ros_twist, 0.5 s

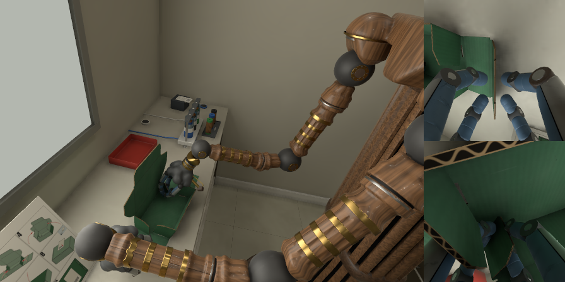R 719 -80 22, 49 15 -86, 78 38 50, 2, tips 0 -10 176, 12 7 177, -3 12 178, -14 -7 177. L 731 247 70, -7 -47 -88, -61 72 -33, 37, tips 0 28 179, 28 0 179, 0 -28 179, -28 0 179. Base. Camera 501 673 846, 4 -83 -56, -98 -13 12

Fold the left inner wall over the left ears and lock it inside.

right_twist: {linear: {x: 0.000, y: 0.000, z: 0.000}, angular: {x: 0.00, y: 0.00, z: 0.00}}
right_gripper: {position: 0.000}
right_thumb: {thumb_x: 0.000, thumb_y: 0.000, thumb_z: 0.000}
right_index: {index_x: 0.000, index_y: 0.000, index_z: 0.000}
right_middle: {middle_x: 0.000, middle_y: 0.000, middle_z: 0.000}
right_ring: {ring_x: 0.000, ring_y: 0.000, ring_z: 0.000}
left_twist: {linear: {x: -0.003, y: -0.020, z: -0.033}, angular: {x: 0.00, y: 0.00, z: 0.00}}
left_gripper: {position: 0.036}
left_thumb: {thumb_x: 0.000, thumb_y: -0.007, thumb_z: 0.000}
left_index: {index_x: -0.006, index_y: 0.000, index_z: 0.000}
left_middle: {middle_x: 0.000, middle_y: 0.005, middle_z: 0.000}
left_ring: {ring_x: 0.005, ring_y: 0.000, ring_z: 0.000}
cmd_vel: {linear: {x: 0.000, y: 0.000}, angular: {z: 0.000}}
